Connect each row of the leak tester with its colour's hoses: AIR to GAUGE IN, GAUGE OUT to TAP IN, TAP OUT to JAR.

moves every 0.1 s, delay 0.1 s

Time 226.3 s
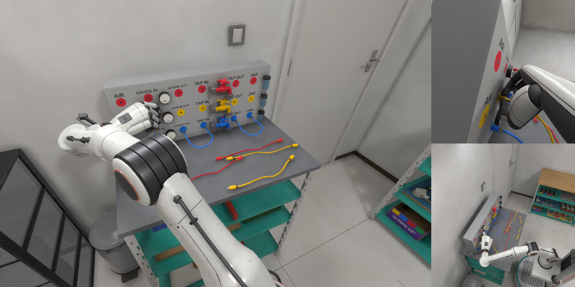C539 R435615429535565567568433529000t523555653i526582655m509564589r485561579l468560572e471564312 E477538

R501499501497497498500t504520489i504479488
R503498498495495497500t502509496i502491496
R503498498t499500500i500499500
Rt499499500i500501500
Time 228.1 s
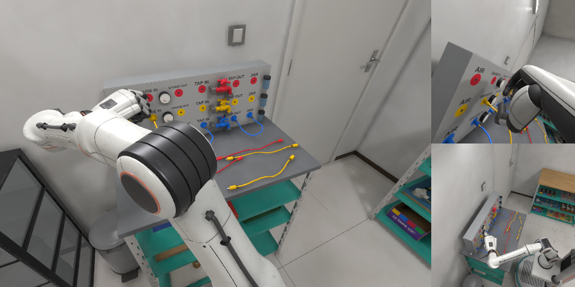C539 R430598408526578557547439564011t524544655i525590657m509562603r486556589l469556579e490544293 E477538

R504499484480474494500m500500502r500501502l500500502
R506500484480474494500m500501502r500501502l500500502
R507502483481474494500r500501502l500500503
R508505482482474495500
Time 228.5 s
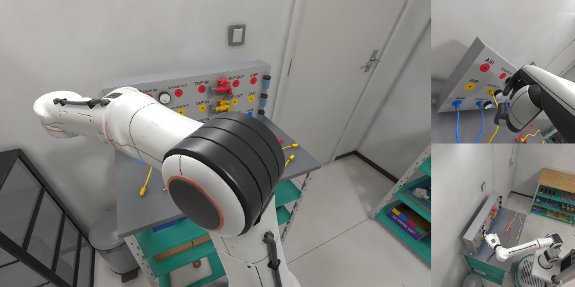C539 R431599401517591539512459590011t524543655i525590657m509562605r486556593l469556582e507537284 E477538

R508509481483472496500l501499502
R508511481484472497500
R508512480486472497500
R507513480488473497500
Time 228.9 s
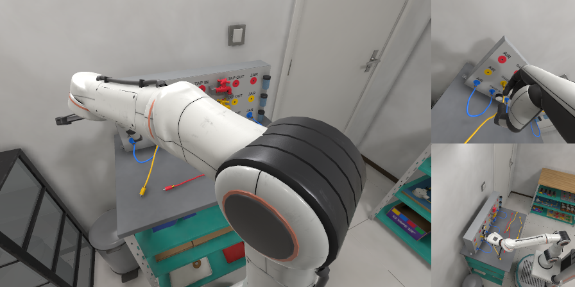C539 R433604391512597522471482594011t524543655i525590657m509562605r486557594l470555585e517535277 E477538

R507515481489475498500
R507517481490477499500
R508517481491478500500
R508518482492478501500
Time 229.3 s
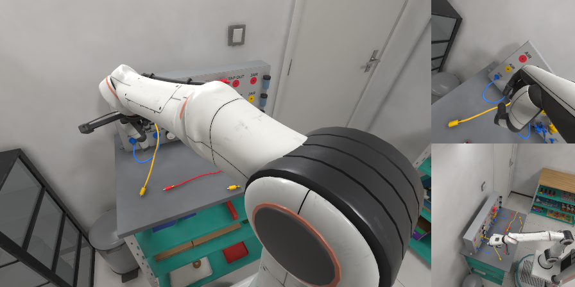C539 R436610382510599512438497579011t524543655i525590657m509562605r486557594l470555585e522535273 E477538

R507519483492478501500
R507520483492479501500
R508523482493478502500
R509524482493478503500
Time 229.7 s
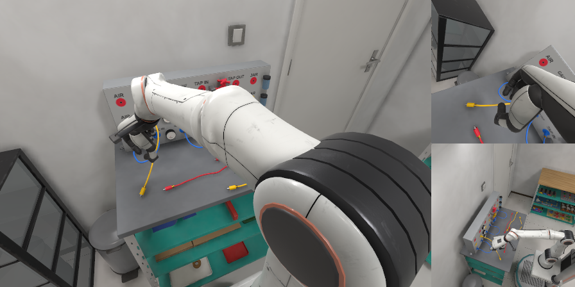C539 R439619374507600504416503554011t524543655i525590657m509562605r486557594l470555585e522535273 E477538

R510524483493478503500
R510524484494479503500
R509522487495482504500
R507519490496486504500
